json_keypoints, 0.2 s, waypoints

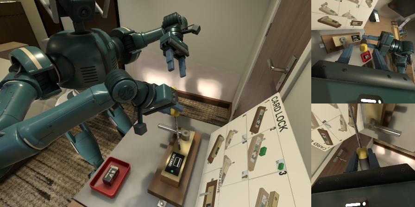R 498 -20 216, 31 71 -64, -77 -21 -60, 27. L 444 75 301, 53 -63 -57, -32 -77 56, 55. Base. Camera 673 -367 524, -47 65 -59, 81 59 1
{"right": {"points": [460.4, -104.6, 292.2, 515.8, -15.1, 230.0, 479.6, -24.9, 201.5]}, "left": {"points": [380.5, 151.2, 369.1, 431.6, 46.6, 321.7, 455.4, 104.0, 279.9]}, "base": [0.0, 0.0, 0.000]}

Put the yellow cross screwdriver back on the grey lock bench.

{"right": {"points": [447.8, -66.9, 281.9, 487.3, 11.7, 199.6, 473.6, 3.5, 187.6]}, "left": {"points": [377.9, 208.2, 375.2, 426.5, 102.6, 327.4, 452.1, 159.6, 286.1]}, "base": [-0.2, 0.0, 0.000]}
